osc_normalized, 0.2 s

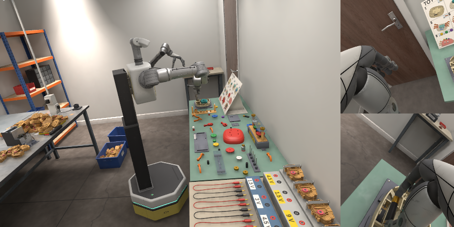R 571 217 85, -2 -1 -100, 32 95 -1, 30, tips 13 17 134, 16 78 135, 7 48 68, -11 46 60. L 499 455 377, 0 0 -100, -100 0 0, 104, tips 9 10 133, 25 -112 135, 7 -113 135, -11 -113 131. Base. Camera -144 -1706 807, 20 90 -38, 95 -27 -15

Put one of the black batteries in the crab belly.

[0.015, 0.033, -0.087, 0.003, -0.002, -0.044, 0.72, -0.005, 0.006, 0.000, 0.000, 0.000, 0.000, 0.000, 0.000, 0.000, 0.000, 0.000, 0.000, 0.001, -0.002, 0.000, 0.000, 0.000, 0.000, -1.00, 0.000, 0.000, 0.000, 0.000, 0.000, 0.000, 0.000, 0.000, 0.000, 0.000, 0.000, 0.000, 0.000, 0.000, 0.000]
